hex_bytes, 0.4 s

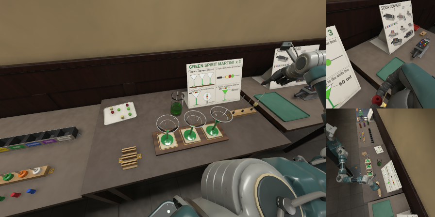R 537 339 516, -25 90 35, 83 1 56, 6, tips 16 32 124, 16 61 125, 7 45 63, -10 43 56, -22 42 51. Base. Head -38 46. Camera 1419, 0 72 70, 100 0 0

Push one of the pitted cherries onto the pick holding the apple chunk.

5E9A7E8D17D97E3843FFF800800800800800800800800800800800800800800800800800800800800
